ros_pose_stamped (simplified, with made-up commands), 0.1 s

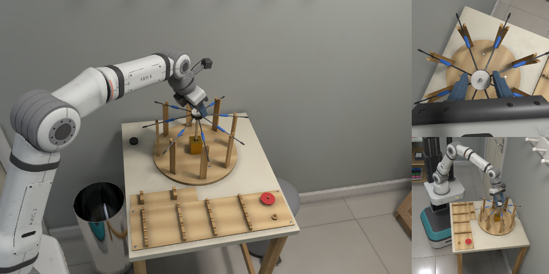R 677 249 193, 43 9 -90, 19 -98 -1, 46. Camera 235 -482 880, 40 61 -69, 87 -50 6
pose: {position: {x: 0.6773, y: 0.2491, z: 0.1931}, orientation: {x: -0.970, y: -0.091, z: -0.223, w: 0.024}}
gripper: {position: 0.0457}

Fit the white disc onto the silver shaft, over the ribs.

pose: {position: {x: 0.6773, y: 0.2489, z: 0.1930}, orientation: {x: -0.970, y: -0.091, z: -0.223, w: 0.023}}
gripper: {position: 0.0478}
